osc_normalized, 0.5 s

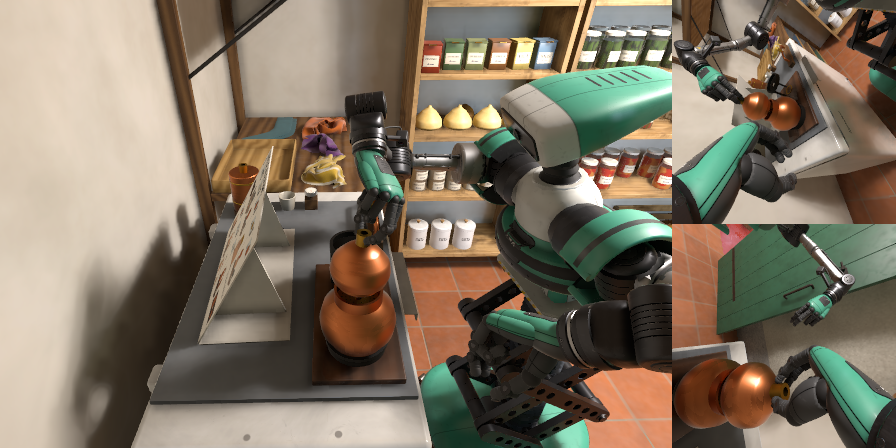R 506 111 1146, 41 22 -88, -45 89 1, 18, tips 15 29 124, 24 60 125, 6 63 126, -10 43 56, -22 42 51. L 402 385 1092, 42 5 -91, -13 99 0, 22, tips 15 -28 124, 24 -65 125, 7 -65 125, -10 -40 66, -21 -39 60. Base. Camera 654 693 1564, -13 -82 -55, -99 16 0

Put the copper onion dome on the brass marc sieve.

[-0.003, 0.002, -0.063, 0.013, -0.013, 0.001, 0.94, 0.000, 0.000, 0.000, 0.000, 0.000, 0.000, 0.000, 0.000, 0.000, 0.000, 0.000, 0.000, 0.000, 0.000, 0.000, 0.000, 0.000, 0.000, 0.000, 0.000, 0.000, 0.55, 0.000, 0.000, 0.000, 0.000, 0.000, 0.000, 0.000, 0.000, 0.000, 0.000, 0.000, 0.000, 0.000, 0.000, 0.000, 0.000, 0.000, 0.000]
